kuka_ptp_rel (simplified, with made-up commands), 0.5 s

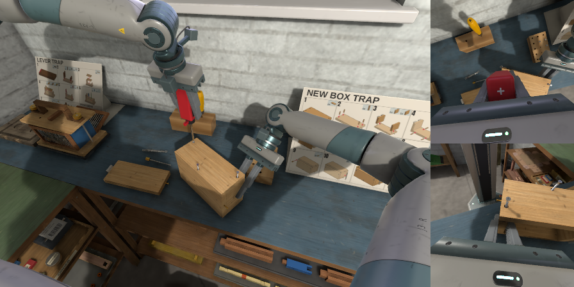R joints 81 33 -96 89 128 -85 -100, 491 -98 64, -61 35 -71, 50 87 0, 19. L joints 122 25 -112 109 -78 70 -110, 597 73 258, 24 -3 -97, -15 -99 -1, 42. Torso joints 712. Base. Camera 131 -166 636, 67 24 -70, 30 -95 -4

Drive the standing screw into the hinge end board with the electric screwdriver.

R: PTP_REL {A1 0.06, A2 0.16, A3 0.01, A4 0.43, A5 -0.06, A6 0.18, A7 0.21}
R: GRIP(0.0)
L: PTP_REL {A1 2.11, A2 0.24, A3 1.92, A4 -1.28, A5 2.98, A6 2.56, A7 -1.75}
L: GRIP(32.7)
